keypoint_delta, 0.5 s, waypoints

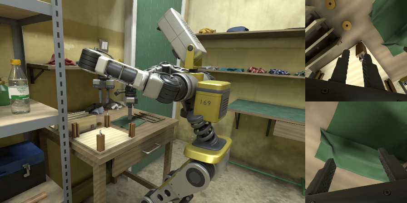R -121 322 1013, 0 100 0, -12 0 99, 76. L -262 225 953, 0 100 0, 100 0 7, 24. Base. Camera 1182, 1 22 98, 100 -6 0

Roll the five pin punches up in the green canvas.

R510499495524500508474500494 L500500500 B500500500
